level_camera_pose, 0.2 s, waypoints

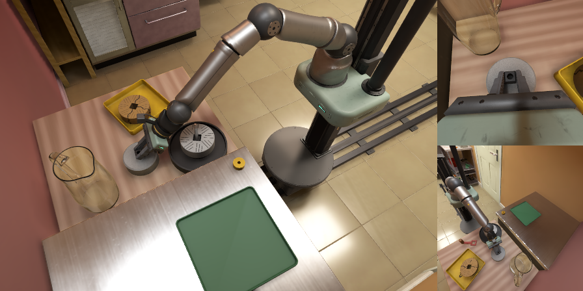R -276 883 537, -68 69 -24, -33 0 94, 25. Base. Camera 944, 0 84 54, 100 0 0
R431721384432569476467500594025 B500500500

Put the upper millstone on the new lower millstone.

R439702386431569477467498594000
